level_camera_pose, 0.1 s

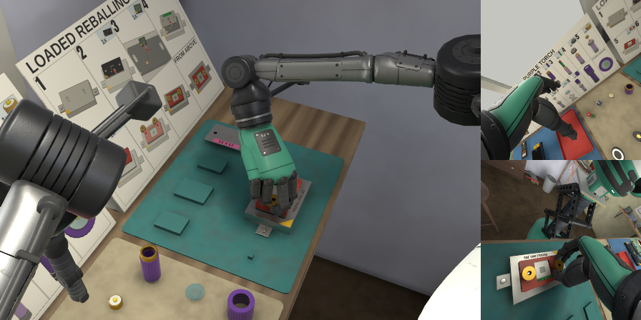R 76 637 592, 0 100 0, 44 0 -90, 21, tips 15 29 124, 24 63 125, 6 66 125, -10 41 66, -21 39 59. L -186 406 287, 0 100 0, 88 0 -48, 96, tips 15 12 123, 21 -106 124, 4 -106 125, -13 -107 122, -28 -104 102. Base. Camera 1508, 2 68 73, 100 -3 0
R519659398500600500544500410021t500500500i500500500m500500500r500500500l500500500 L453602322500600500588500452096t500500500i500500500m500500500r500500500l500500500 B500500500

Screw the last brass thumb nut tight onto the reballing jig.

R519659398500600500497500400018t500501500i499499500l501500499 L454601322
